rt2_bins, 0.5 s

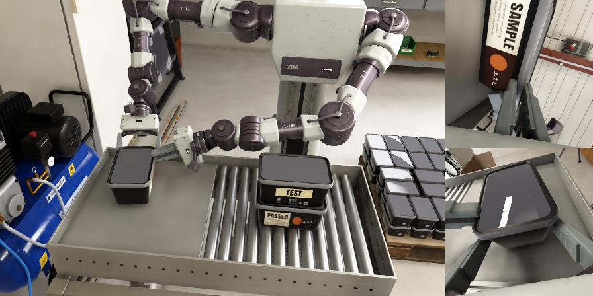R 406 -492 50, 85 18 -50, 21 -98 0, 102. L 427 -440 76, 20 -93 -32, 6 -31 95, 10. Camera 1259 -102 736, -80 -13 -58, -16 99 1

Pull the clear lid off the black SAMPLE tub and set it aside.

0 128 128 128 128 128 128 98 128 128 138 127 134 128 255
